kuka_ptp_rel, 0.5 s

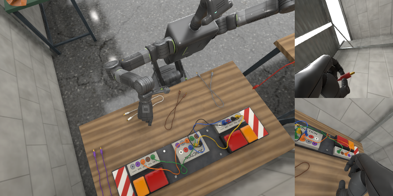R joints 131 87 -87 111 -102 96 -138, 421 -469 1042, 0 0 -100, 92 -38 0, 15, tips 17 26 107, 17 68 108, 6 43 74, -10 40 66, -22 39 59. L joints 151 42 -67 78 110 -46 -41, 424 130 1541, 92 -35 -14, 21 79 -58, 0, tips 19 -35 106, 19 -57 107, 6 -45 62, -10 -43 56, -22 -42 51. Torso joints 185. Base. Camera 552 -508 1781, -30 9 -95, 40 91 -4

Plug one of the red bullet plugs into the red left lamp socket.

R: GRIP(14.8)
L: PTP_REL {A1 0.24, A2 0.19, A3 -0.41, A4 0.16, A5 0.21, A6 0.15, A7 -0.08}
L: GRIP(0.3)
L: SET_thumb({thumb_x -1.4, thumb_y 8.6, thumb_z 7.6})
L: SET_index({index_x -1.4, index_y -7.6, index_z 7.6})
L: SET_middle({middle_x 0.0, middle_y -0.4, middle_z 0.1})
